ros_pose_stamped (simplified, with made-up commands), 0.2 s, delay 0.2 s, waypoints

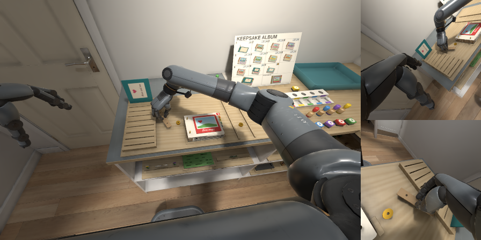R 564 18 51, 0 -1 -100, -38 93 -1, 6, tips 16 34 124, 24 55 124, 6 58 125, -14 43 57. L 373 295 307, 0 1 -100, -94 34 0, 96, tips 17 13 122, 29 -106 123, 6 -107 125, -18 -107 121. Base. Head -8 52. Camera 125 -10 573, 61 -9 -79, -14 -99 0
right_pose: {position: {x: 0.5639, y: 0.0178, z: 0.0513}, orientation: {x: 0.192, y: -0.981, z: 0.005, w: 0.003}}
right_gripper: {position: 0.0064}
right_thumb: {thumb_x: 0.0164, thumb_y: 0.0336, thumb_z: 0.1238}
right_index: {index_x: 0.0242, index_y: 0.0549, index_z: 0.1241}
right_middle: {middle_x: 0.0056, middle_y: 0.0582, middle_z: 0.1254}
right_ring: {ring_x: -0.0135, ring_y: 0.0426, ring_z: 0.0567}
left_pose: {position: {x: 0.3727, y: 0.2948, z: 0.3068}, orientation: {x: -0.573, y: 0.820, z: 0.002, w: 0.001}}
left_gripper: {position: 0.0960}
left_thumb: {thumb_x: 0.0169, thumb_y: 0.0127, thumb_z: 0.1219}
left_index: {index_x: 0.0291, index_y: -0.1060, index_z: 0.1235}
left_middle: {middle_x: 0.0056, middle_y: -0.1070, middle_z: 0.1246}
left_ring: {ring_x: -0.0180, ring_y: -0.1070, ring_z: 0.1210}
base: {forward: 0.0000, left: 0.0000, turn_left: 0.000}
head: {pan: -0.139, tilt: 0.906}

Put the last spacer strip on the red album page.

right_pose: {position: {x: 0.5468, y: -0.0188, z: 0.0895}, orientation: {x: 0.143, y: -0.990, z: 0.004, w: 0.006}}
right_gripper: {position: 0.0000}
right_thumb: {thumb_x: 0.0179, thumb_y: 0.0458, thumb_z: 0.1200}
right_index: {index_x: 0.0240, index_y: 0.0514, index_z: 0.1230}
right_middle: {middle_x: 0.0056, middle_y: 0.0518, middle_z: 0.1229}
right_ring: {ring_x: -0.0134, ring_y: 0.0428, ring_z: 0.0564}
left_pose: {position: {x: 0.3724, y: 0.2941, z: 0.3072}, orientation: {x: -0.573, y: 0.820, z: 0.002, w: 0.002}}
left_thumb: {thumb_x: 0.0168, thumb_y: 0.0126, thumb_z: 0.1220}
left_middle: {middle_x: 0.0056, middle_y: -0.1069, middle_z: 0.1246}
base: {forward: 0.0000, left: -0.0001, turn_left: 0.000}
